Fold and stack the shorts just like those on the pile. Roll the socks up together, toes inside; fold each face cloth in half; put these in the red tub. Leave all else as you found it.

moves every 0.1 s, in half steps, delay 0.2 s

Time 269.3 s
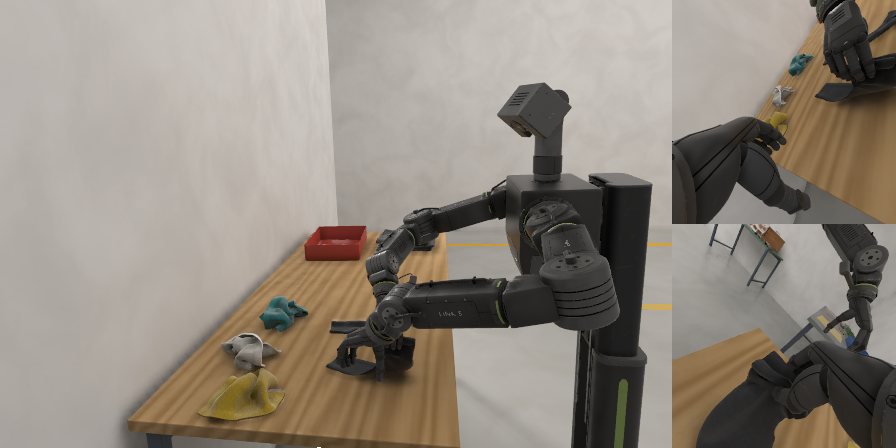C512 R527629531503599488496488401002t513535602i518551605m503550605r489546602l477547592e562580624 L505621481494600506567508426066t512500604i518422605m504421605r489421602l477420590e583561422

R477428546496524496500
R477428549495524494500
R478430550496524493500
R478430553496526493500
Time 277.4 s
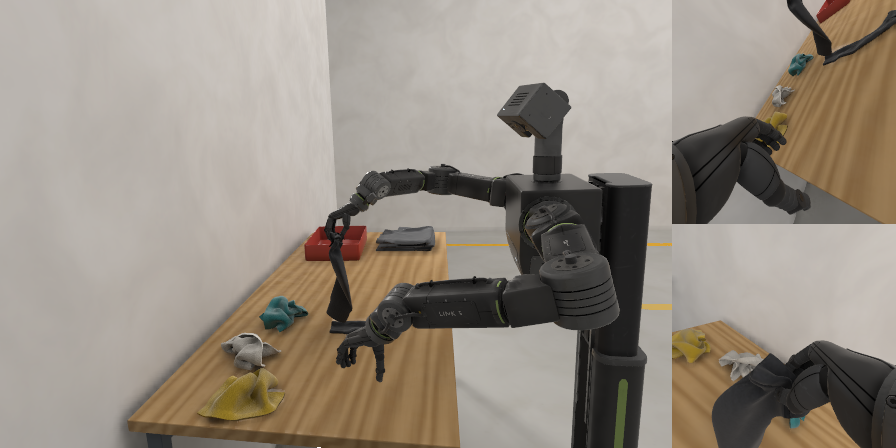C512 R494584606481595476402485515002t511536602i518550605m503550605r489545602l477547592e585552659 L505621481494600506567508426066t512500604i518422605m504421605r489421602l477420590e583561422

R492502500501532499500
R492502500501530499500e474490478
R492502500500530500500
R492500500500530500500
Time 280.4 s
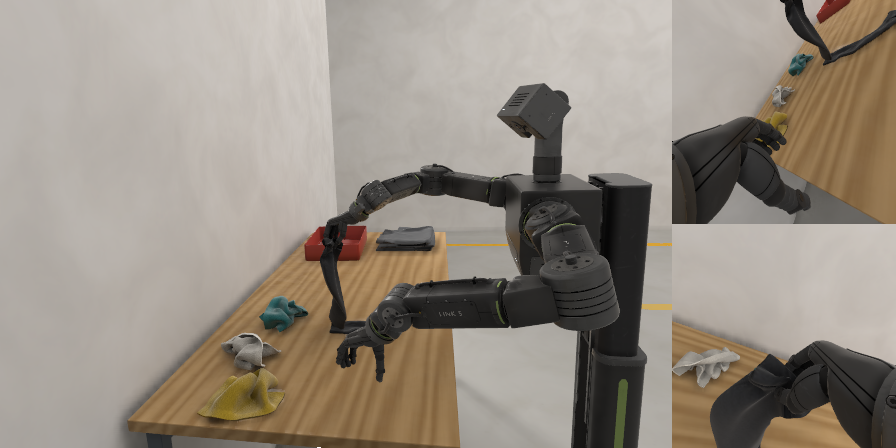C512 R492590606472595486415482550002t511536602i518550605m503550605r489545602l477547592e579552654 L505621481494600506567508426066t512500604i518422605m504421605r489421602l477420590e583561422

R532536503502486509500
R535536503502486509500e526520522
R537534504502486509500e529518522
R538534503502486509500e530518524
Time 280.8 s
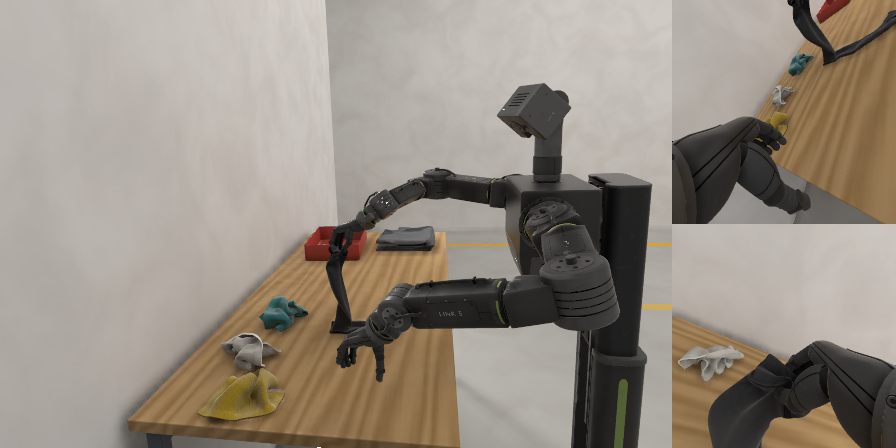C512 R496596606468594486413477544002t511536602i518550605m503550605r489545602l477547592e583556658 L505621481494600506567508426066t512500604i518422605m504421605r489421602l477420590e583561422

R539532504502486509500e532518523
R539532504502486509500
R538532506502486509500
R538530506502486509500
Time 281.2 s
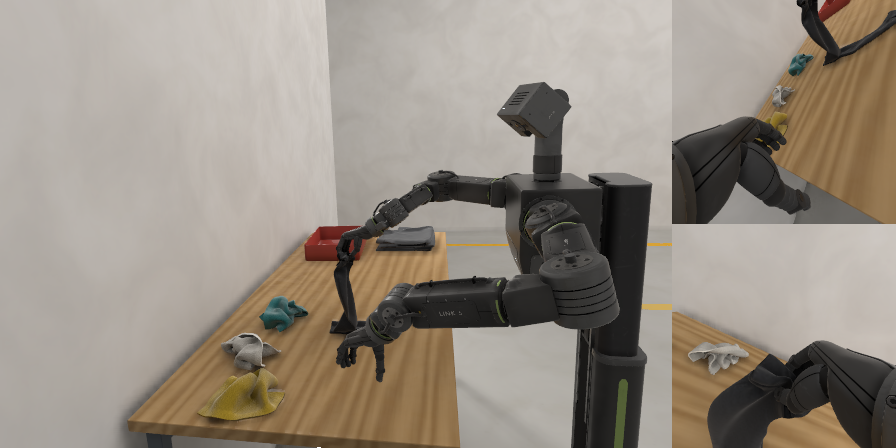C512 R502602606465592485411472537002t511536602i518550605m503550605r489545602l477547592e588558662 L505621481494600506567508426066t512500604i518422605m504421605r489421602l477420590e583561422

R538532506502484509500
R539532507502484509500
R538532509502482509500
R538532509504482507500
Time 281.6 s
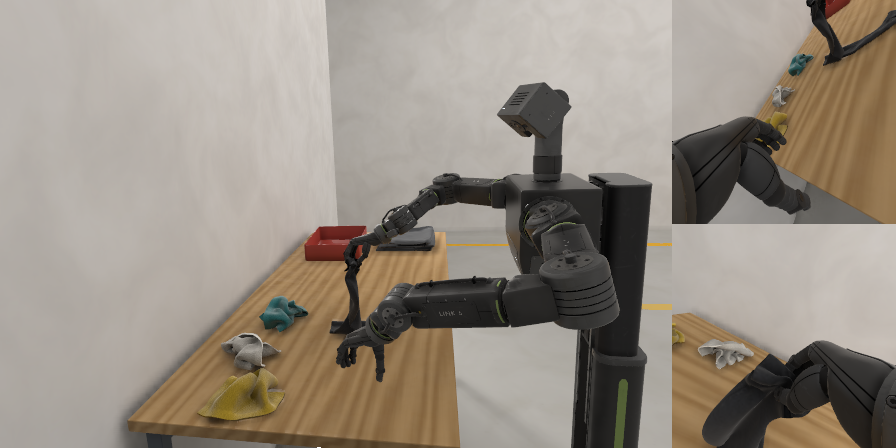C512 R507607607462591483410468529002t511536602i518550605m503550605r489545602l477547592e594562665 L505621481494600506567508426066t512500604i518422605m504421605r489421602l477420590e583561422

R538532509505482509500
R538532509505480509500
R538532509504480510500
R538530509502480509500
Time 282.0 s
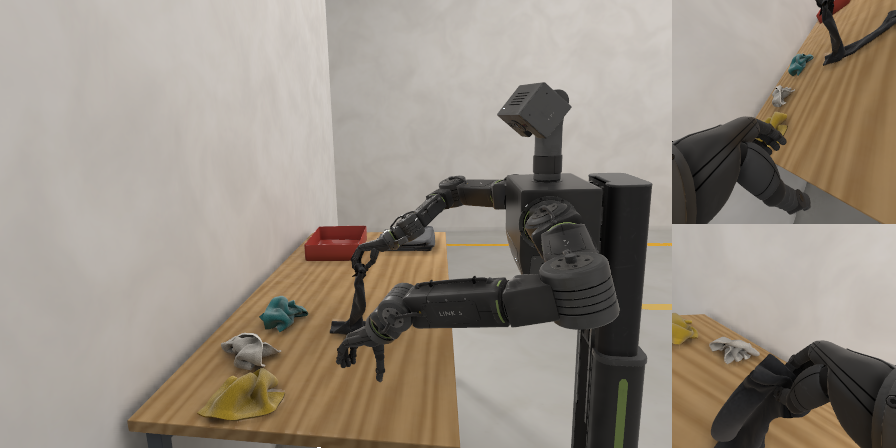C512 R513612608460590482409463519002t512536602i518550605m503550605r489545602l477547592e601565668 L505621481494600506567508426066t512500604i518422605m504421605r489421602l477420590e583561422

R538530511502480509500
R538532511504482507500
R538532511504480507500
R538532511504480507500
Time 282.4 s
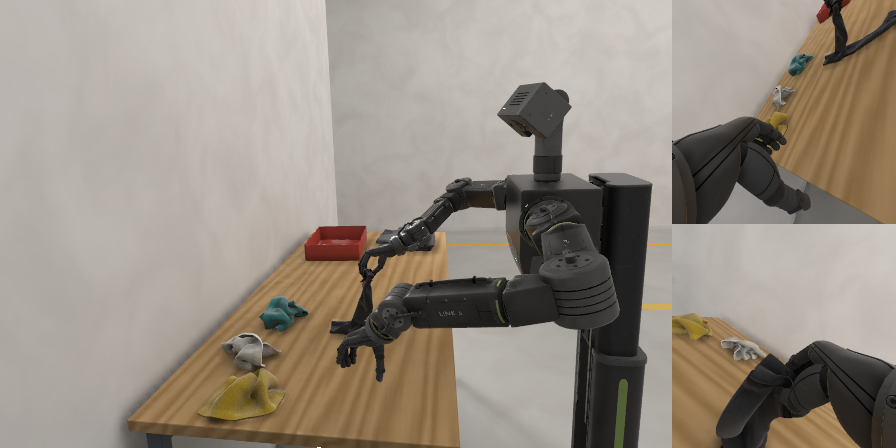C512 R518617610458588479409458509002t512536602i518550605m503550605r489545602l477547592e608567670 L505621481494600506567508426066t512500604i518422605m504421605r489421602l477420590e583561422

R538530511504480507500
R538528511505482509500
R535526511502484509500
R531524510504484507500
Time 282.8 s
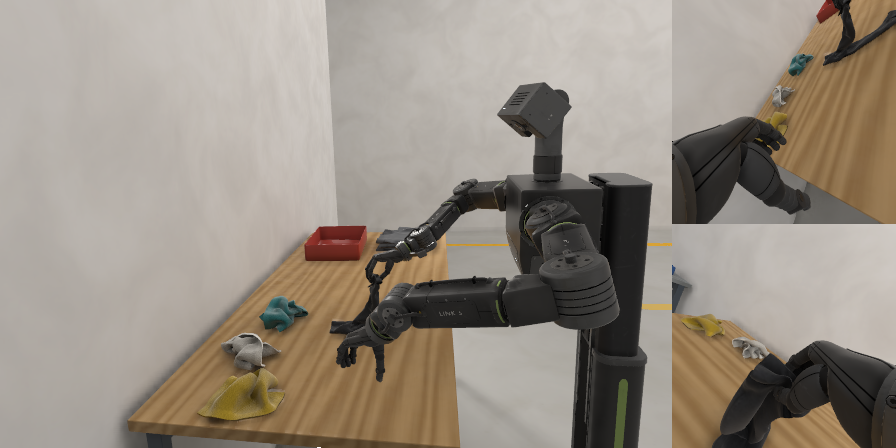C512 R524621612456587477411455498002t512536602i518550605m503550605r489545602l477547592e615569672 L505621481494600506567508426066t512500604i518422605m504421605r489421602l477420590e583561422

R524520508503488506500
R520516506503490503500
hold
R508504503
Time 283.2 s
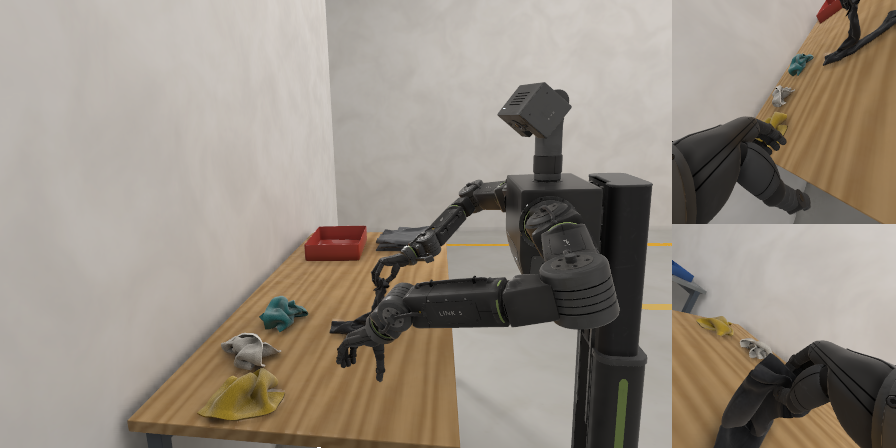C512 R528625613455586475413452491002t512536602i518550605m503550605r489545602l477547592e620571673 L505621481494600506567508426066t512500604i518422605m504421605r489421602l477420590e583561422

hold
hold
hold
hold
hold
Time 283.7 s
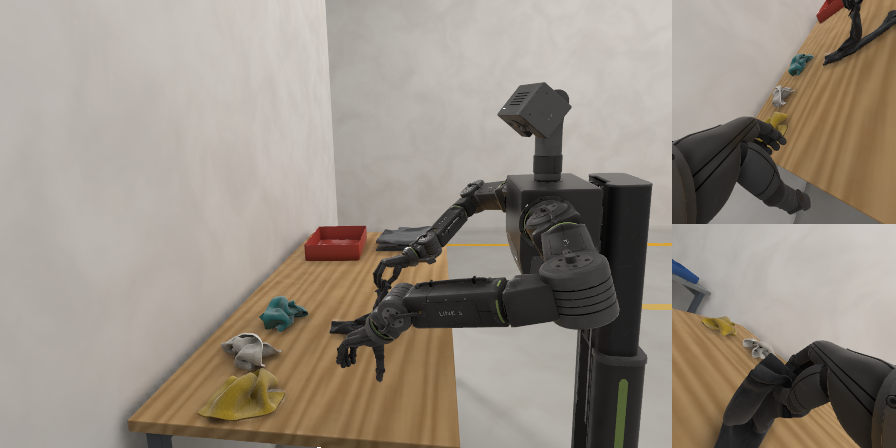C512 R528626613455586475413452490002t512536602i518550605m503550605r489545602l477547592e621571673 L505621481494600506567508426066t512500604i518422605m504421605r489421602l477420590e583561422

Re510518499
Re516530496
R503500500499500501500e520536495
Re521538494
Re520538492
Re522542491
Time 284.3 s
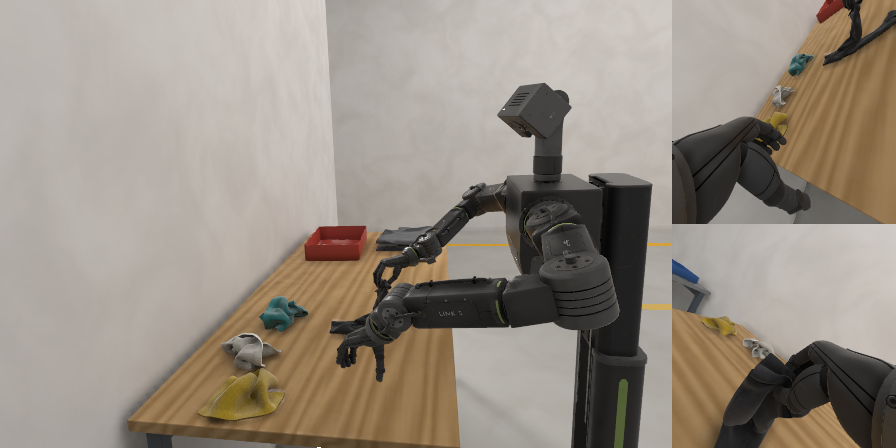C512 R528626613455586474413452490002t512536602i518550605m503550605r489545602l477547592e623575672 L505621481494600506567508426066t512500604i518422605m504421605r489421602l477420590e583561422

Re522538491
R506502503501498501500
R511504503500496503500
R517510506501494504500
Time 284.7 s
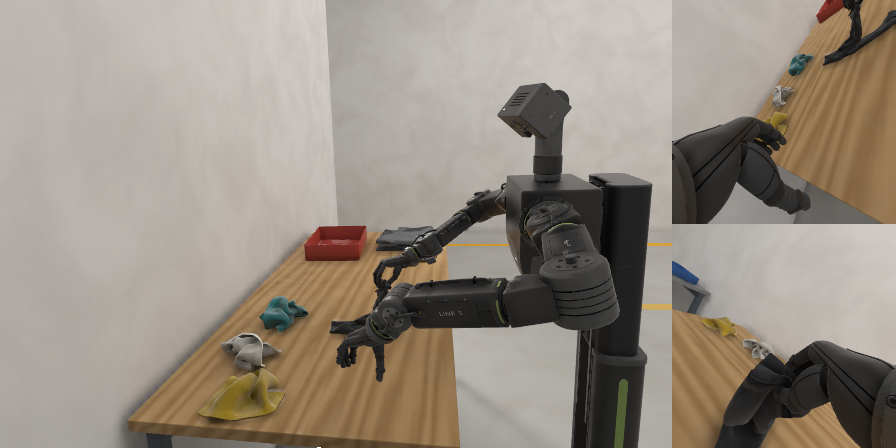C512 R528626613455586474413451490002t512536602i518550605m503550605r489545602l477547592e627581671 L505621481494600506567508426066t512500604i518422605m504421605r489421602l477420590e583561422

R522514507500492506500
R529518508501490507500
R534520510501490507500
R535522511500488508500
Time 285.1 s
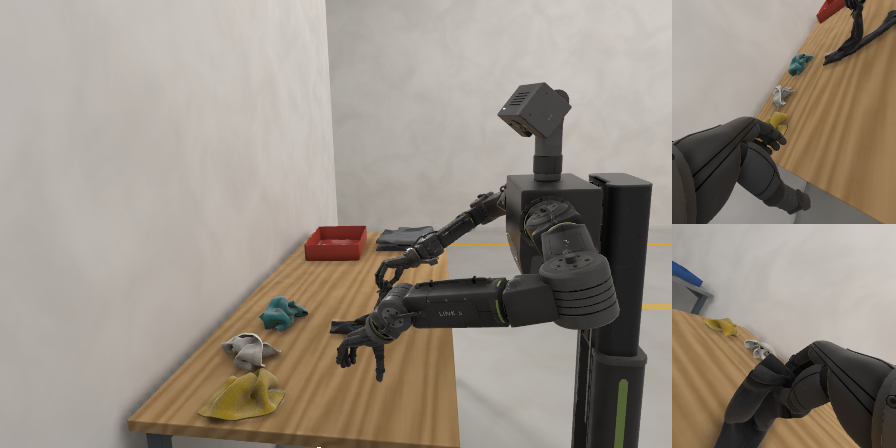C512 R531627614454585473415449487002t512536602i518550605m503550605r489545602l477547592e630581671 L505621481494600506567508426066t512500604i518422605m504421605r489421602l477420590e583561422

R536524513500488508500
R535526514500486508500
R536526516501486507500
R535526517501486507500
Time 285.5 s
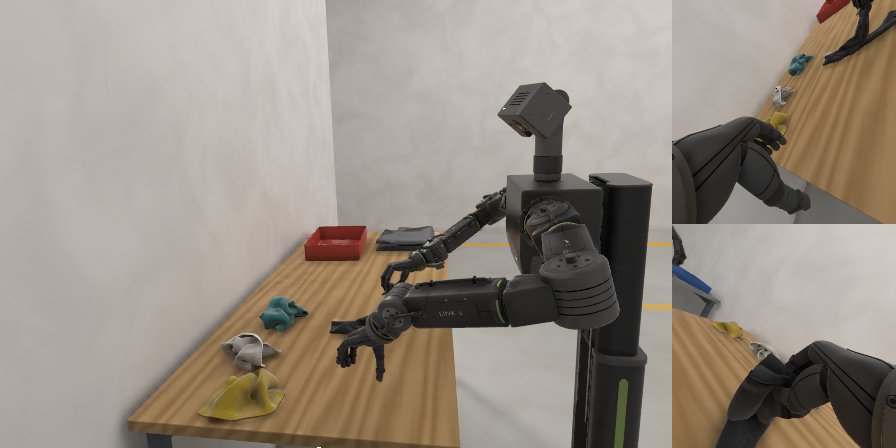C512 R536631616452582470418446482002t513536602i518550605m503550605r489545602l477547592e636583670 L505621481494600506567508426066t512500604i518422605m504421605r489421602l477420590e583561422

R533526518500484508500
R533526521500484508500
R533528524500482508500
R533526527501482510500
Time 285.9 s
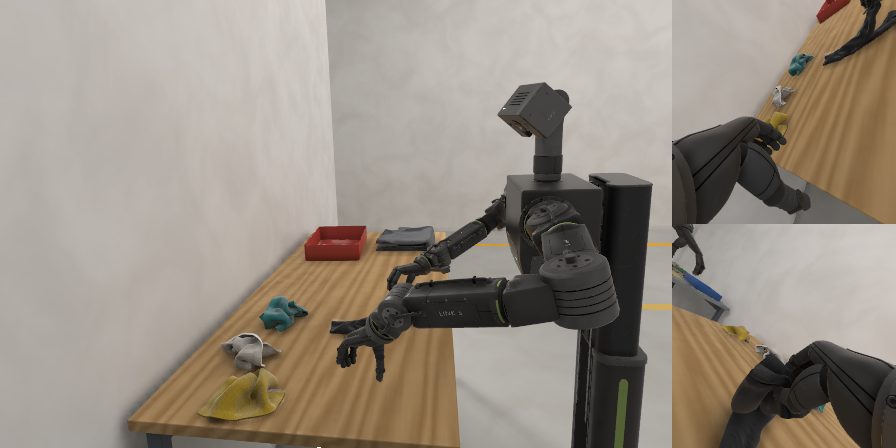C512 R540635618451580466422442475002t513536602i518550605m503550605r489545602l477547592e645589667 L505621481494600506567508426066t512500604i518422605m504421605r489421602l477420590e583561422

R533526527501482510500
R533526527500482511500
R530524527500480511500
R530524527500480511500
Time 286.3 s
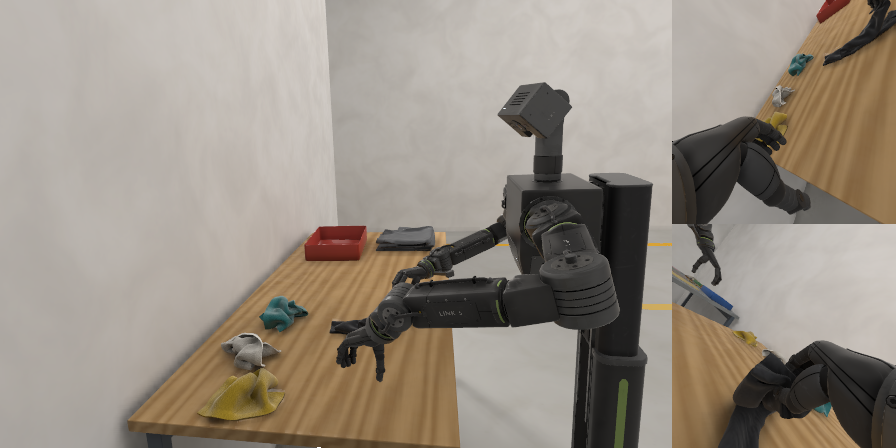C512 R545639621451578461428439467002t513536602i518550605m503550605r489545602l477547592e652597661 L505621481494600506567508426066t512500604i518422605m504421605r489421602l477420590e583561422

R527524527500480508500
R527524527500480508500
R526524528501480510500
R524524526501478510500
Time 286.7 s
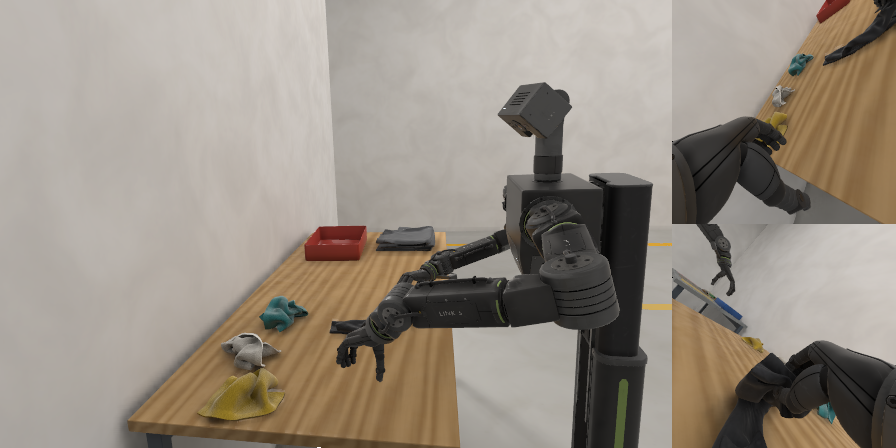C512 R550643626451575456436435460001t513536602i518551605m503550605r489545602l477547592e654602657 L505621481494600506567508426066t512500604i518422605m504421605r489421602l477420590e583561422

R523524528501478510500
R523522528501476510500
R522520526501478510500
R520520525502480509500
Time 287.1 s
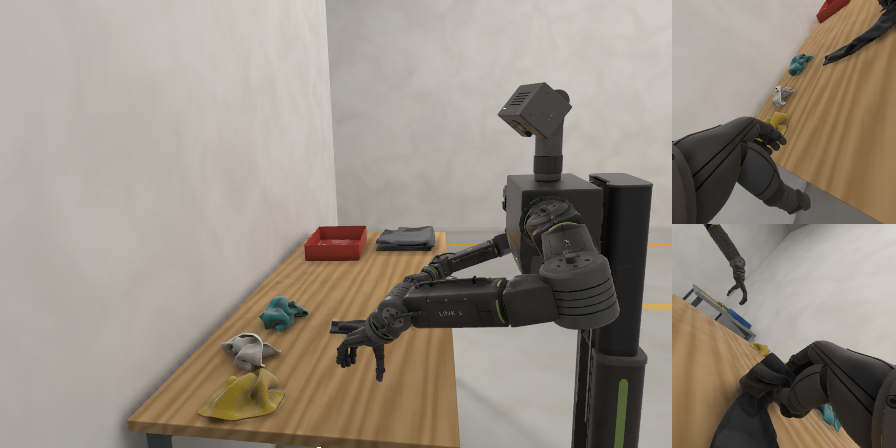C512 R553646630452573451444432453001t513536602i518551605m503550605r489545602l477547592e653604655 L505621481494600506567508426066t512500604i518422605m504421605r489421602l477420590e583561422

R516516523501482507500
R513514518501486504500
R509508513501488504500
R507506507
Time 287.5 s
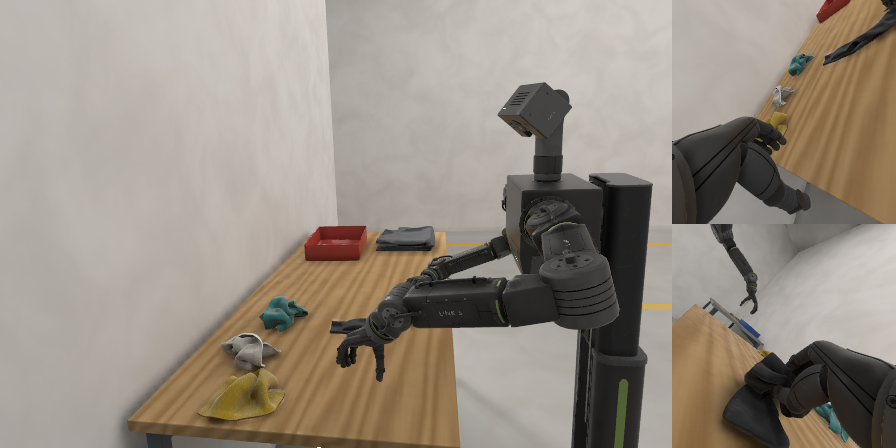C512 R556649633455571446453429447001t513536602i518551605m503550605r489545602l477547592e650606655 L505621481494600506567508426066t512500604i518422605m504421605r489421602l477420590e583561422

R504502504
hold
hold
hold
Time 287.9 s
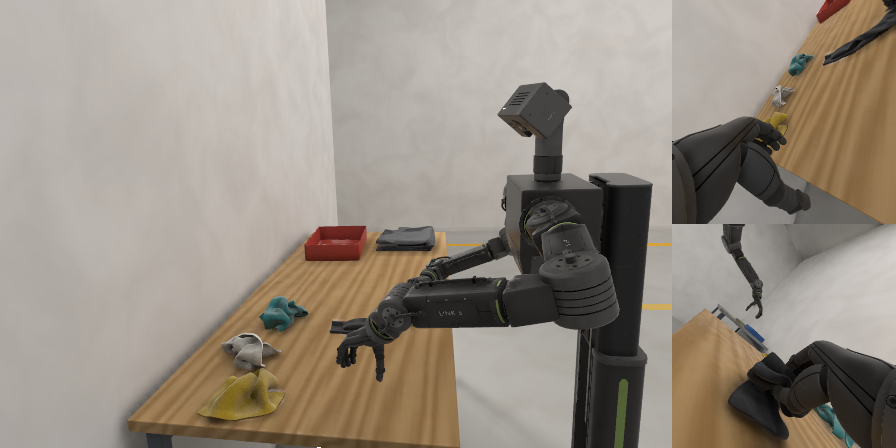C512 R557650635456571444457429444001t513536602i518551605m503550605r489545602l477547592e648606655 L505621481494600506567508426066t512500604i518422605m504421605r489421602l477420590e583561422

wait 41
R503500500 L503492500
Re496500490 L503486500e500488500
Re493496487 L503476500e500478500
Re488490484 L501470499e499468501
Re484484485 L501462499e499462501
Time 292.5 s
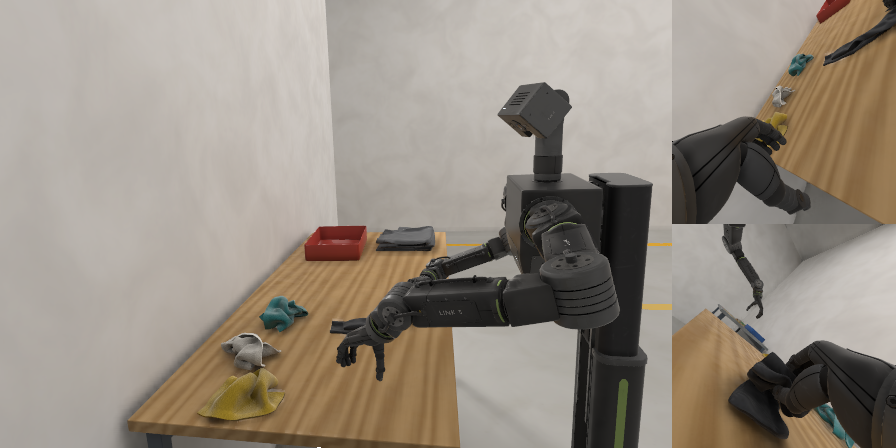C512 R557650635456571444457429444001t513536602i518551605m503550605r489545602l477547592e648606654 L505619481494600506567508426066t512500604i518422605m504421605r489421602l477420590e583560422

Re481478485 L500456500e499456501
Re478474482 L501450501e499452501
Re474472481 L503446500e499446501
Re473470479 L503442500e500444500
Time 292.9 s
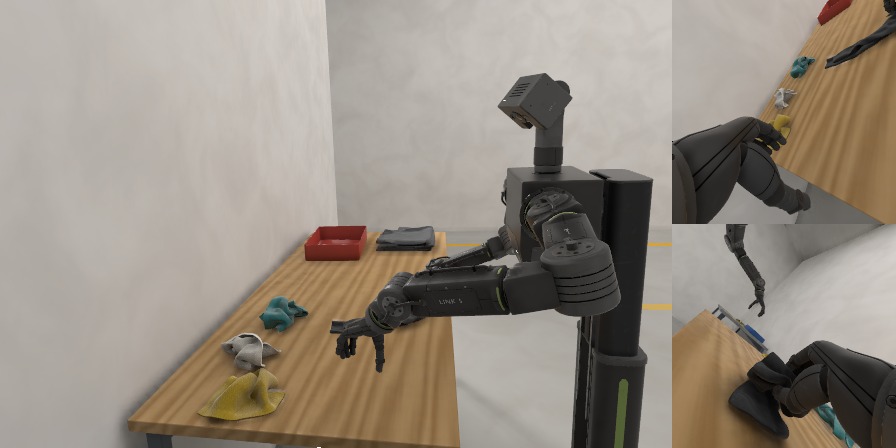C512 R557650635456570444457429444001t513536602i518551605m503550605r489545602l477547592e646603652 L505614481494600506567508426066t512500604i518422605m504421605r489421602l477420590e583553422

Re470468479 L503442500e500442500
Re468468480 L503442500e499444501
Re468468480 L503444500e499446501
Re467470482 L503448500e499450501
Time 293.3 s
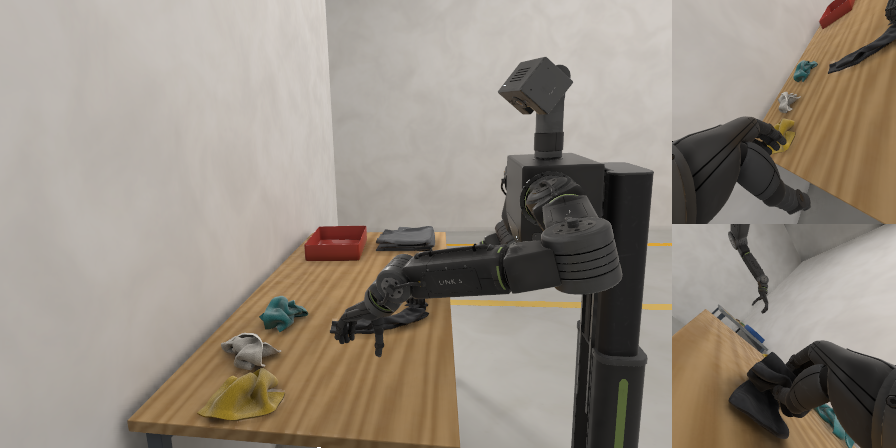C512 R557650635456570444457429445001t513536602i518551605m503550605r489545602l477547592e641598649 L505605481494600506567508426066t512500604i518422605m504421605r489421602l477420590e583544422

Re470472482 L503452500e499454501
Re472476485 L501460499e499460501
Re476480489 L500466500e499468501
L500474500e499478501
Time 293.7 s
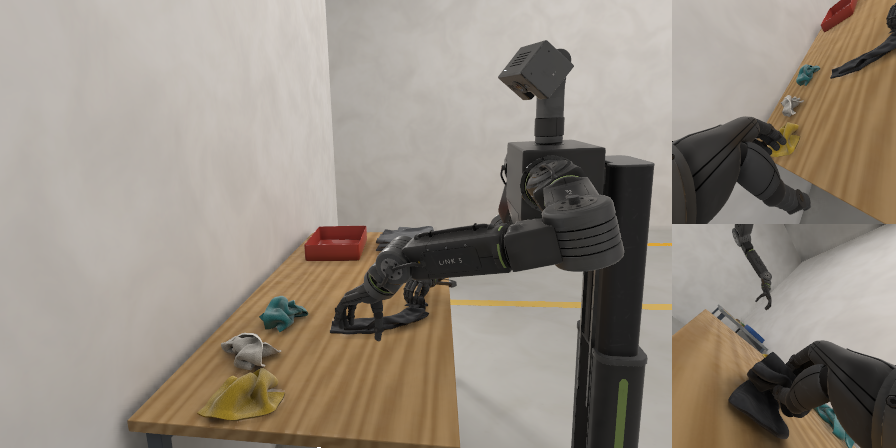C512 R557651635456570444457429445001t513536602i518551605m503550605r489545602l477547592e636594646 L505597481494600506567508426066t512500604i518422605m504421605r489421602l477420590e583537422

Le499486501
hold
hold
hold
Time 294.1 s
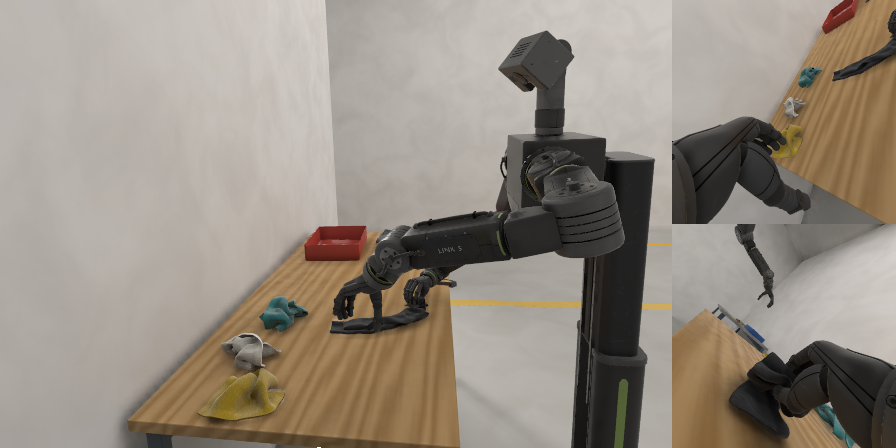C512 R557651635456570444457429445001t513536602i518551605m503550605r489545602l477547592e634592645 L505593481494600506567508426066t512500604i518422605m504421605r489421602l477420590e583534422

hold
R501498499501498499500
R500498497504494496500 L503498500
R499500496506492495500
R497500494509490495500
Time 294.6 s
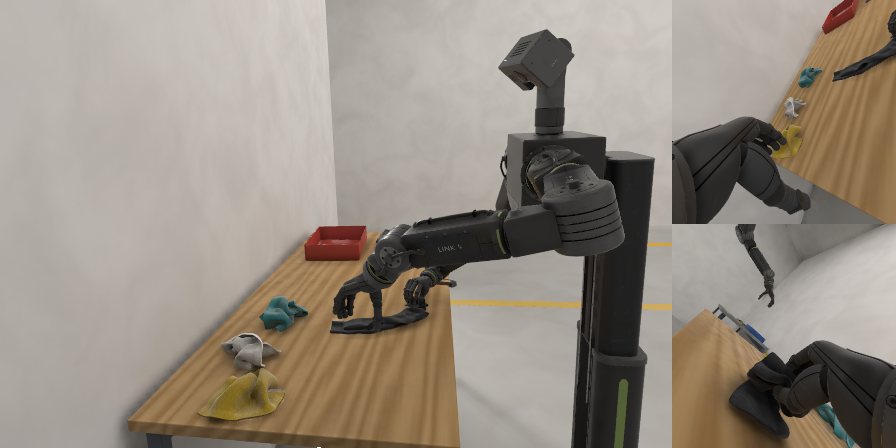C512 R557651635457571445457430443001t513536602i518551605m503550605r489545602l477547592e634591645 L505593481494600506567508426066t512500604i518422605m504421605r489421602l477420590e583534422

R496502496509490495500 L503498500
R496502496509490495500
hold
R501500499504496496500
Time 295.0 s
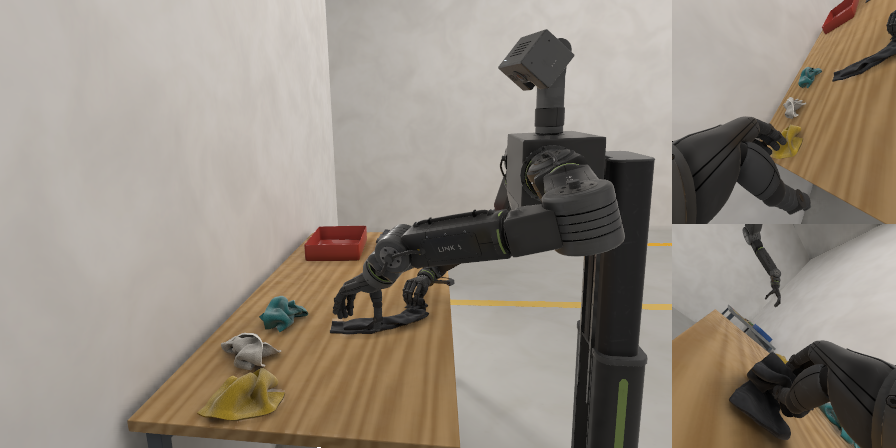C512 R556651634462575446458434438001t514536602i518551605m503549605r489545602l477547592e632590646 L505593481494600506567508426066t512500604i518422605m504421605r489421602l477420590e583533422

hold
R503498500
hold
hold
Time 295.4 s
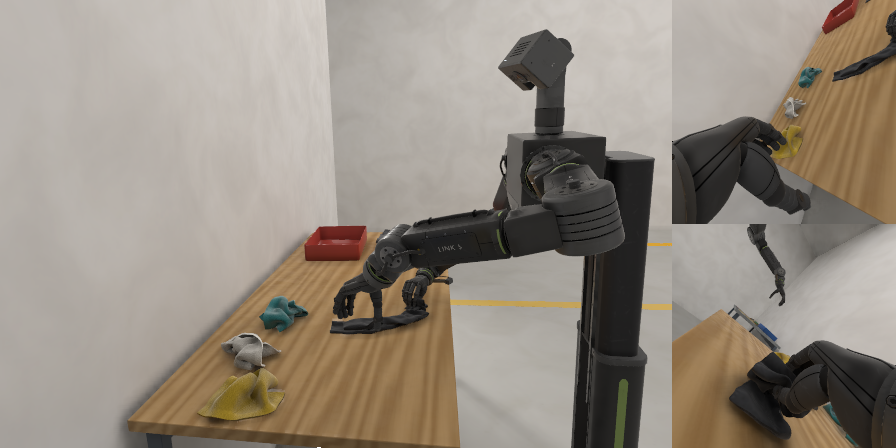C512 R556651634465577447458436436001t514536602i518551605m503549605r489545602l477547592e632590647 L505593481494600506567508426066t512500604i518422605m504421605r489421602l477420590e583533422

hold
hold
R501498499
R500498497
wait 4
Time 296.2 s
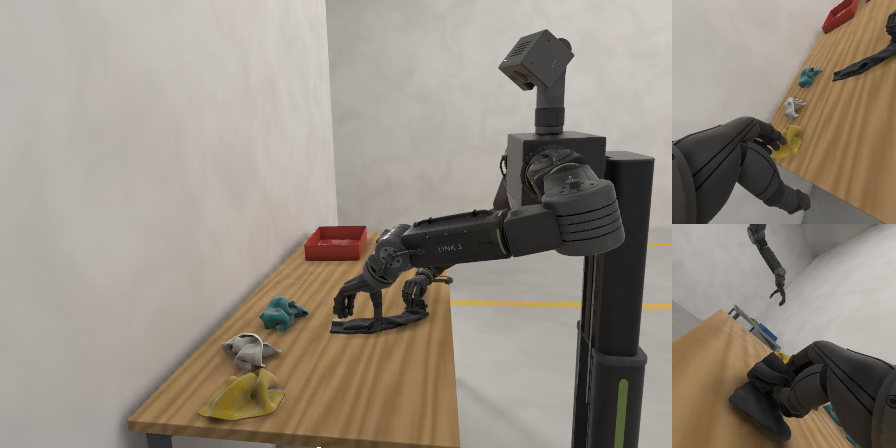C512 R556651633465577447458436436001t514536602i518551605m503549605r489545602l477547592e632590647 L505593481494600506567508426066t512500604i518422605m504421605r489421602l477420590e583533422

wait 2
R501500501
Rt500505498i499494498m500498498r500502500l500501500
Rt499496501i500499500m500501500r500506500l500505500
R504500502501500499500t499489502i500503500m500505500r500509500l500506500
Rm500504500r500507500l500506500
R504500502503500500500t500487501i500507500m500507500r500507500l500507500
Rt500495501i500503501m500502501r500503500l500504500
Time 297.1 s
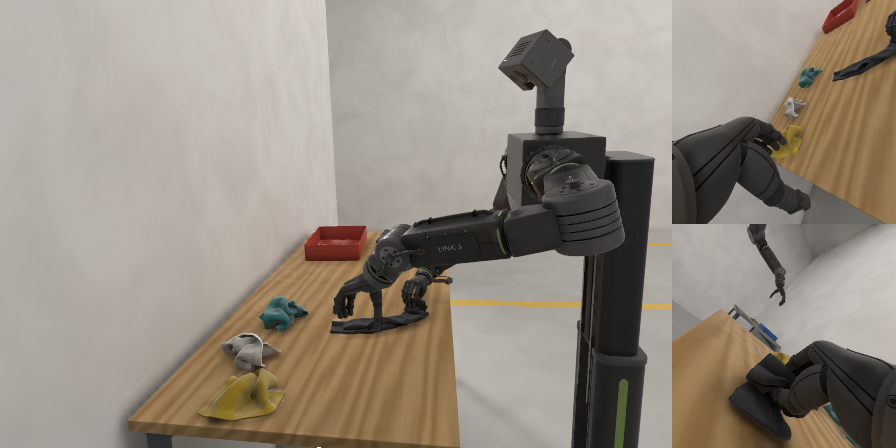C512 R556651633465577447457436436009t513530603i518552605m503552605r489552602l477552592e632590647 L505593481494600506567508426066t512500604i518422605m504421605r489421602l477420590e583533422

R501500501503500500500t500493500i500506500m500506500r500506500l500507500
Rt500498500i500502500m500503500r500503500l500504500
R503500500501500499500t500494500i500506500m500506500r500507500l500507500
R504500502t500498500i500502500m500502500r500502500l500502500
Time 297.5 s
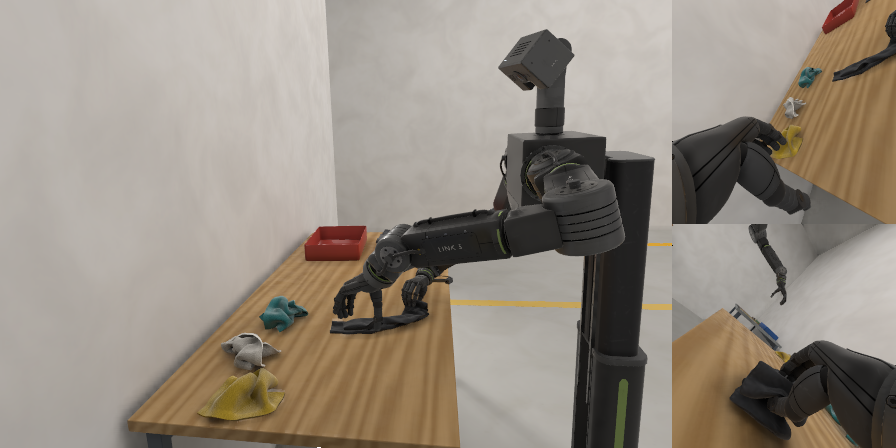C512 R556652634465578448457437435024t513521604i518557605m503557605r489558602l477559592e633590647 L505593481494600506567508426066t512500604i518422605m504421605r489421602l477420590e583533422

R504500502501500499500t500493500i500507500m500506500r500506500l500506500
Rt500498500i500502500m500502500r500502500l500502500
Rt500494500i500506500m500506500r500506500l500506500
R501500501501500499500t500498500i500502500m500502500r500502500l500502500
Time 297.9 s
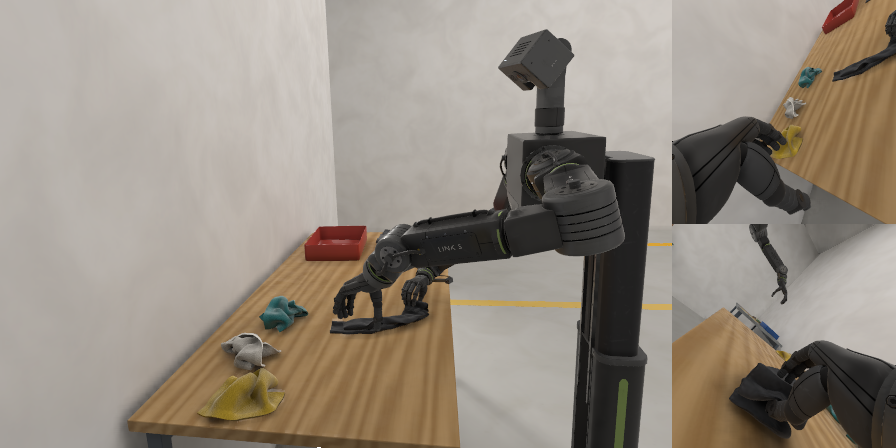C512 R557652634465578448457438435034t512516604i518563605m503563605r489563602l477564592e633589647 L505593481494600506567508426066t512500604i518422605m504421605r489421602l477420590e583533422

Rt500494500i500505500m500506500r500506500l500506500
Rt500498500i500502500m500502500r500502500l500502500
R501500499501500499500t500495500i500505500m500505500r500505500l500504500
Rt500498500i500502500m500501500r500501500l500501500
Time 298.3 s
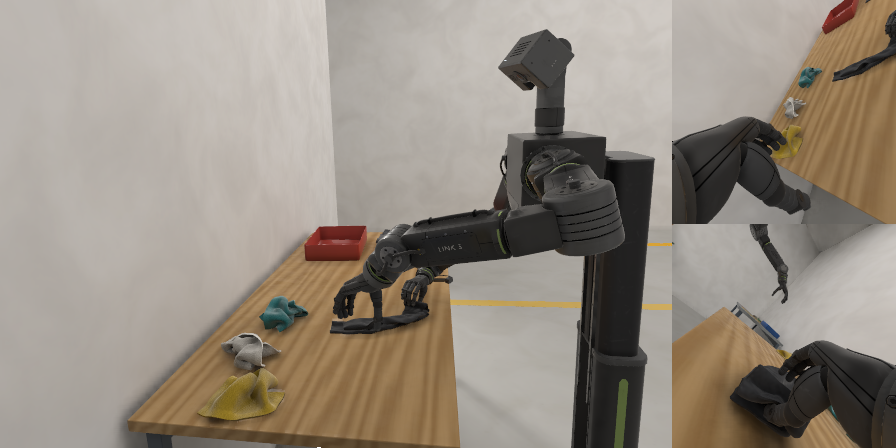C512 R557652634466579449456439434043t512512604i518567605m503567605r489568602l477570592e633589648 L505593481494600506567508426066t512500604i518422605m504421605r489421602l477420590e583533422

R503500500503500500500t500495500i500505500m500505500r500505500l500503500
R503500500503500500500t500498500i500502500m500502500r500502500
Rt500495500i500505500m500505500r500505500l500505499
R503500500501500499500t500498500i500502500m500502500r501502500l500502499
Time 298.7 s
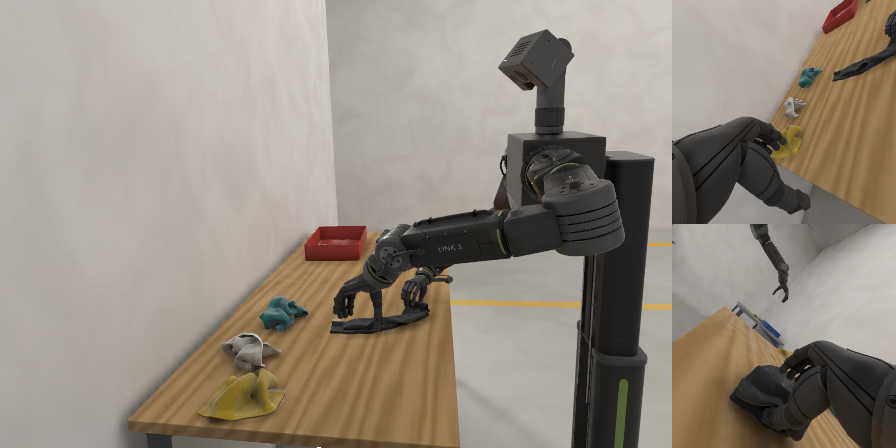C512 R557652634466579450456439434051t512508604i518571605m503571605r489572602l477573592e633589648 L505593481494600506567508426066t512500604i518422605m504421605r489421602l477420590e583533422

R501500501501500499500t500494500i500505500m500505500r501505500l500505498
Rl500503499
R500498500501500499500r500503500
hold
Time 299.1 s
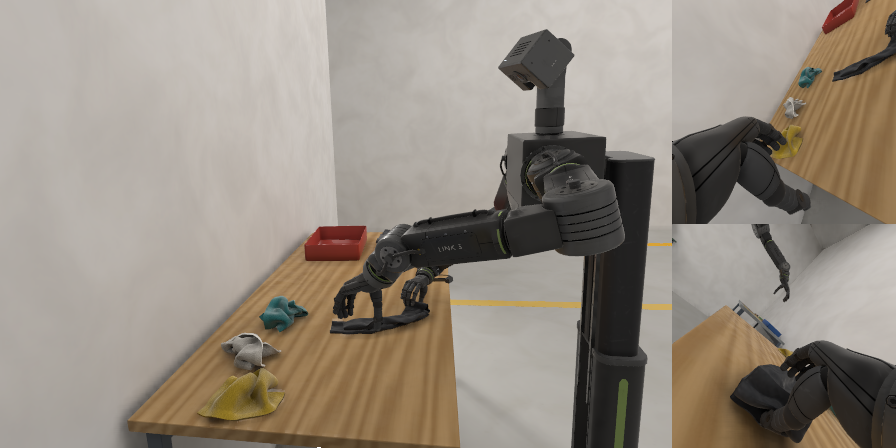C512 R557652634467580450456440433059t512504604i518575605m503575605r490576602l477577591e633589648 L505593481494600506567508426066t512500604i518422605m504421605r489421602l477420590e583533422

hold
hold
hold
R503502500504500499500t500501500
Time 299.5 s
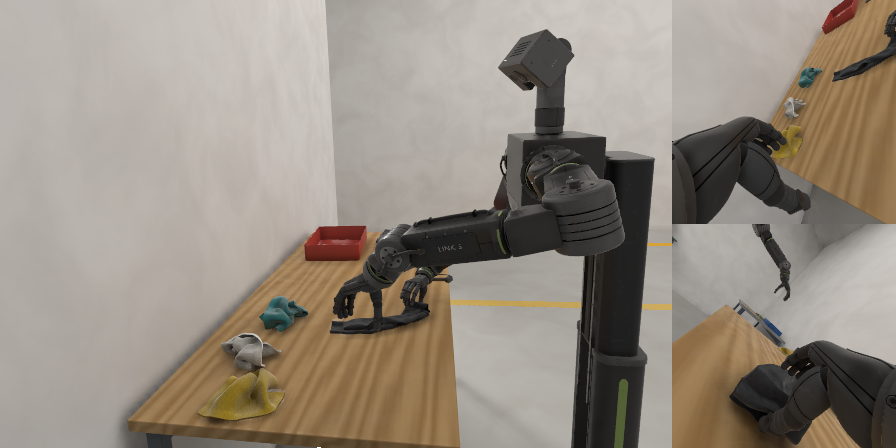C512 R557652634467581451455441433063t512501604i518577605m503577605r490578602l477579590e634589648 L505593481494600506567508426066t512500604i518422605m504421605r489421602l477420590e583533422

R501504499509500495500i500499500r500498500l500499501
R501506499512500492500m500499500r500499500l500499500
R501506499513500491500r500498500l500498501
R501506499514498492500r499500500l500501500
R501506499514500492500t500501500r500499500l500499500
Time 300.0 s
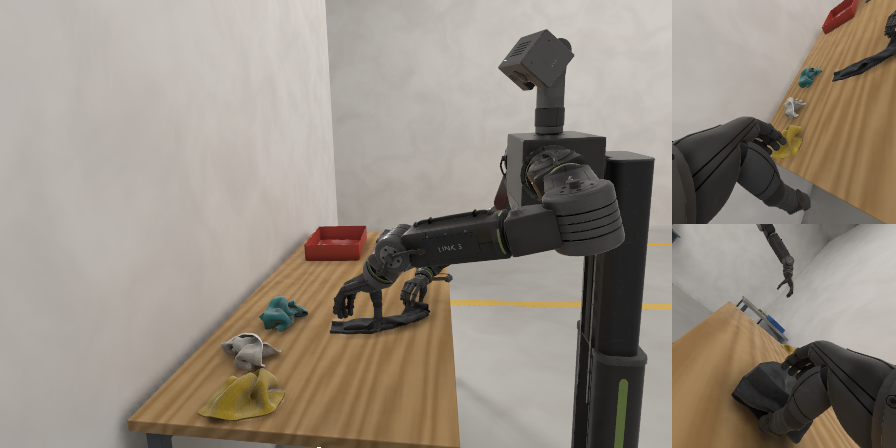C512 R557653634470584455454446430062t512502604i518576605m503577605r490576602l477577591e634588649 L505593481494600506567508426066t512500604i518422605m504421605r489421602l477420590e583533422

R500506497514500492500t501500500i500499500l501500500
R500506497512500492500t500501500i500497500m500498500r500498500l500498501
R500506497t500505500r500495500l500496500
R500506497504500496500t501511500i499494500m500497500r500495500
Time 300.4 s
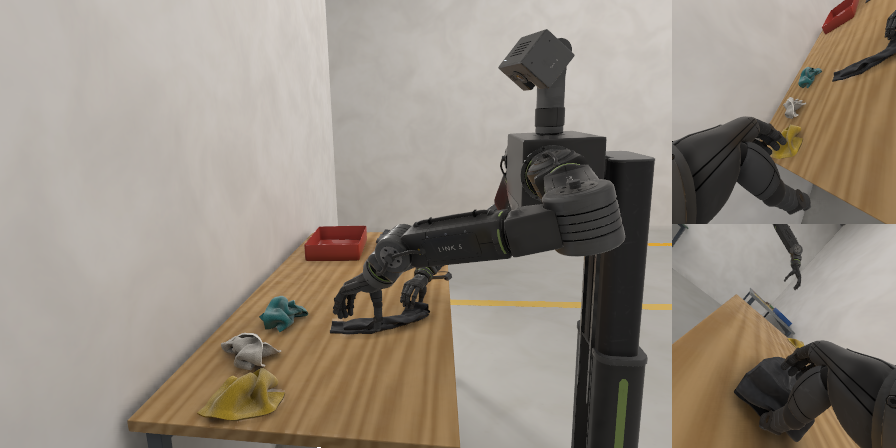C512 R557654634474589462451454426059t512505604i518575605m503576605r490575602l477576591e635586651 L505593481494600506567508426066t512500604i518422605m504421605r489421602l477420590e583533422

Rt501517499i499492500m500495500r500495500l500496500
R500504497i500492500m500494500r500495500l500497500
R500502497t500495500i501500500m500497500r500500501l500501500
R500502497t500492501i500501500m500498500r500499500l499500500
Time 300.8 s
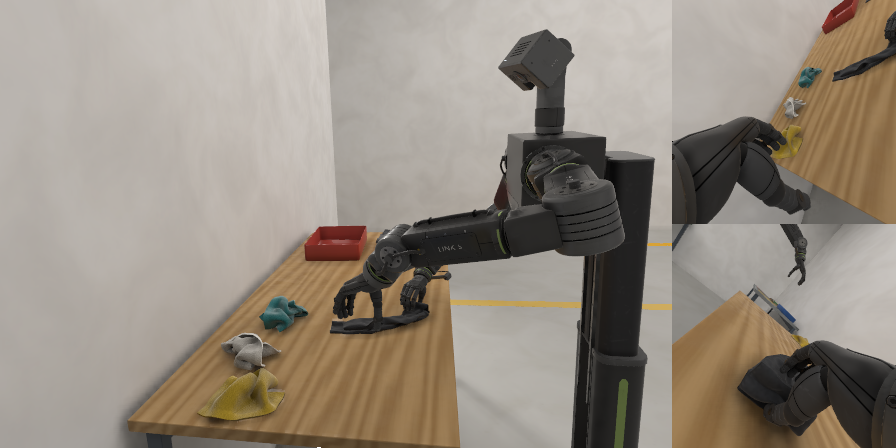C512 R556655634476590464451456425038t513519604i517567605m503571605r490569602l477571592e635586651 L505593481494600506567508426066t512500604i518422605m504421605r489421602l477420590e583534422

Ri500502500l500501500
R500502497t500498500i500498500m500497500r500498500l500497500
hold
R500504497t499500500i500497500r500497500
R500504497499500501500t500503500i500499500r500494500l500495500
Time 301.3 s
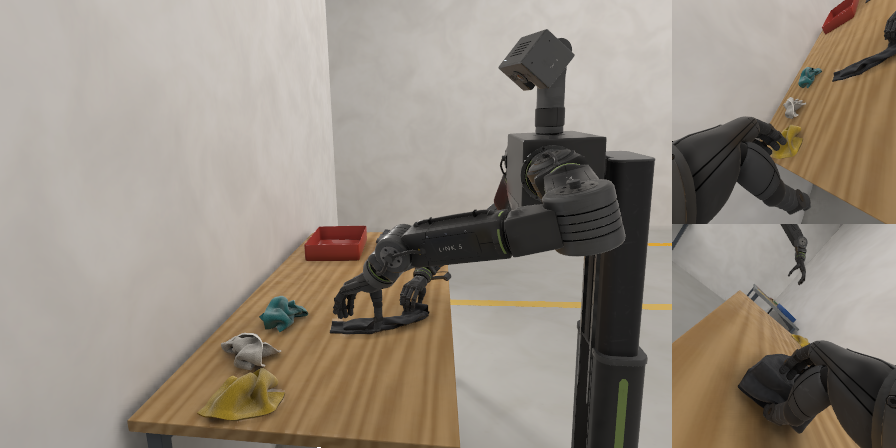C512 R556655633476590464451457425041t513513604i518567605m503567605r490568602l477569592e635586651 L505593481494600506567508426066t512500604i518422605m504421605r489421602l477420590e583533422

R500504497497500503500t500508499i500496499m500498499l500495500
R500504497496500504500t501514498i500494499m500496499r500496500
R500504497496500504500t501518496i500491499m500494499r500497500l500497500
R500502497496500504500t501515496i500492499m500494499r500497500l500497500
R501502499496500504500t500511497i500492499m500494499r500496500l500495500
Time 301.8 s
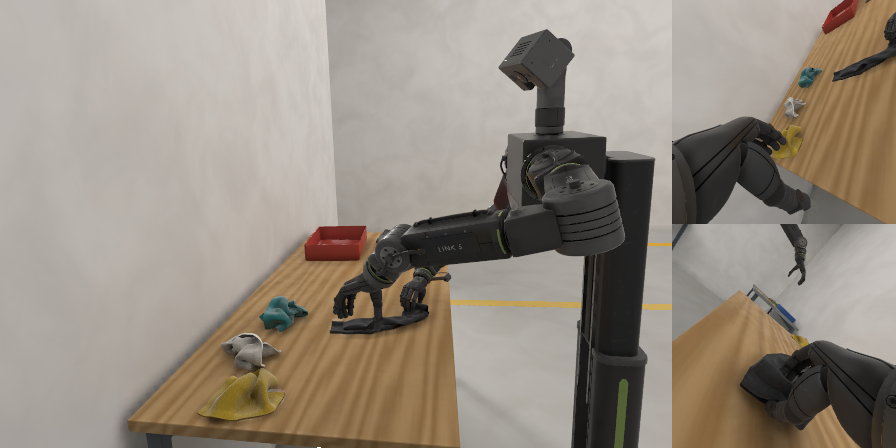C512 R556656633475589463451455425028t513523603i518562605m503564605r490562602l477564592e634587650 L505593481494600506567508426066t512500604i518422605m504421605r489421602l477420590e583534422

R501500499494500503500i500494499m500495500r500495500l500495500
R501500499r500495500l500495500
R500502500496500501500t500503500i500496500m500497500r500496500l500496500
R501502499496500504500t500503500m500497500r500496500l500497500
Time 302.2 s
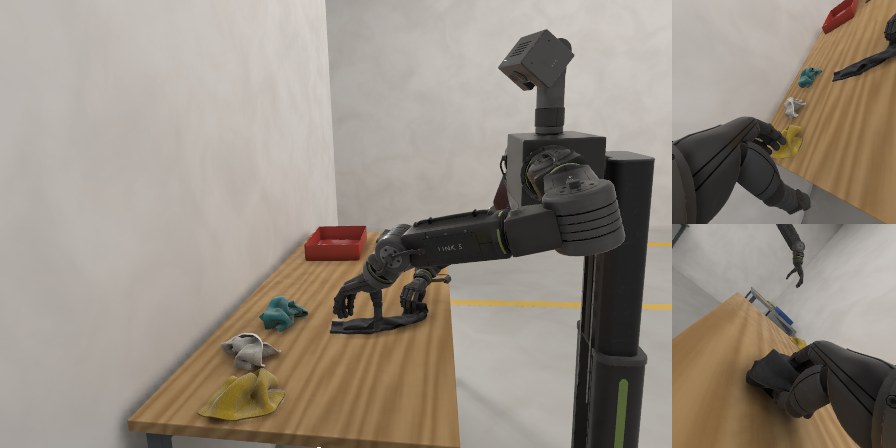C512 R556656632474588460452452427008t514535600i518554604m503558604r490557602l477559592e634588649 L505593481494600506567508426066t512500604i518422605m504421605r489421602l477420590e583533422

Rt500505499i499495499m500497499l500497500
R503502500496500504500t500506499i499494499m500496500r500497500l500497500
Rt500506498r500497500l500497500
R501502501497500503500t501506498m501497500
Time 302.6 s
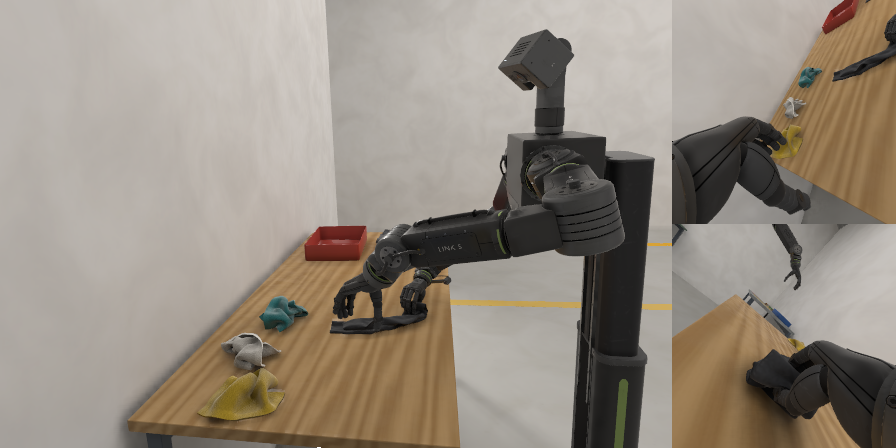C512 R556657632472587458453450428005t514536601i517553604m503555604r490553602l477555592e633589648 L505593481494600506567508426066t512500604i518422605m504421605r489421602l477420590e583533422

R501500501497500503500t501507497i500492498m501496499r500497500l500497500
R501500501497500503500
Rt501508497
Rm500497499r500498499
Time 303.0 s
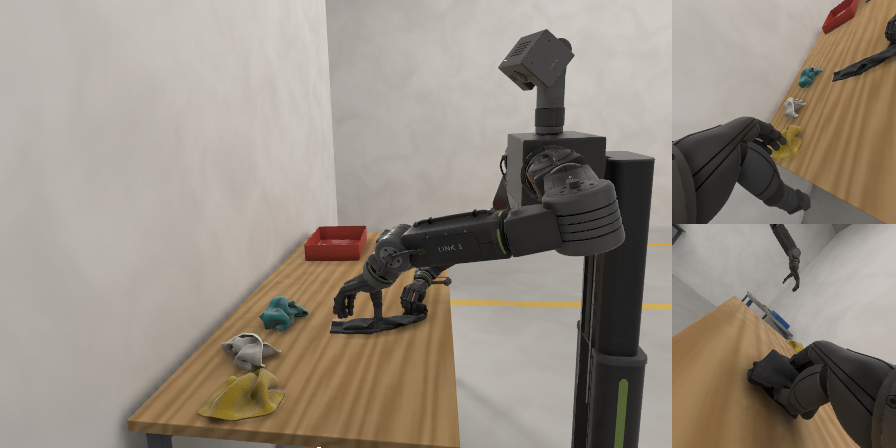C512 R556657632471585457453448429003t514537601i517552605m504553604r490550603l477551592e632589648 L505593481494600506567508426066t512500604i518422605m504421605r489421602l477420590e583533422

Rt500506498l500499500
Rt500507497
Rt501508497i500492497m500496499
Rt501509496i500491497r500499500
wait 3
Rr500499500
Rl500499500
hold
hold
R501498499501500499500r500499500
R500498497503500497500
R499494496506500495500
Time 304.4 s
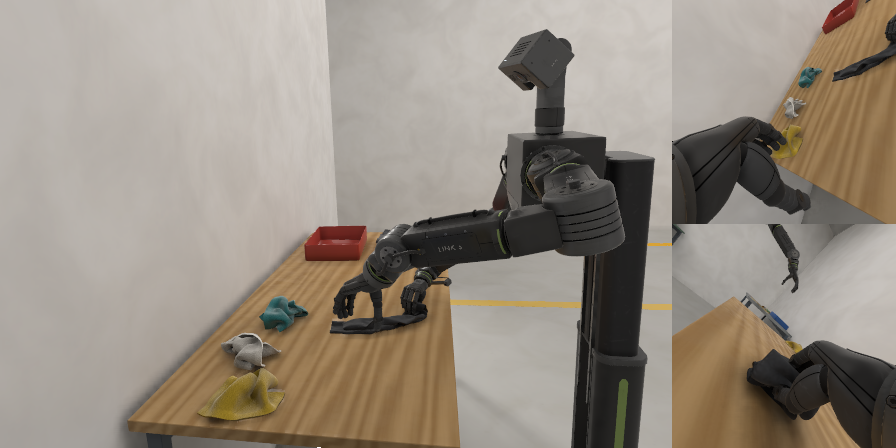C512 R556657632471585456454447429003t514537602i518552605m504552605r489548602l477548592e632589648 L505593481494600506567508426066t512500604i518422605m504421605r489421602l477420590e583533422

R499492496510500493500
R497490494513500491500
R499488493515500489500
R498486491516500488500
